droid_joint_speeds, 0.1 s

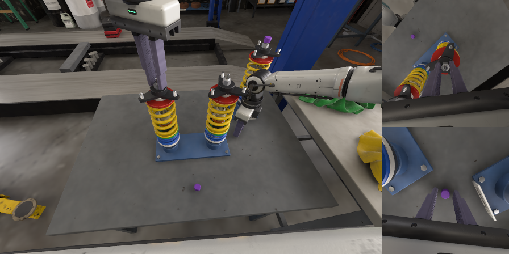R joints 87 34 -116 74 -84 64 -13, 538 -241 736, 0 0 -100, 79 -61 0, 38. L joints 107 18 -84 81 -76 103 -148, 476 60 1051, 0 0 -100, 55 84 0, 21. Torso joints 322. Base. Head -3 52. Camera 145 -5 1284, 61 -4 -79, -6 -100 0

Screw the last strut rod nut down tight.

[0.00, 0.00, 0.00, 0.00, 0.00, 0.00, 0.00, 0.70, 0.00, 0.00, 0.00, 0.00, 0.00, 0.00, 0.00, 0.72, 0.000, 0.000, 0.000, 0.00, 0.00, 0.00]
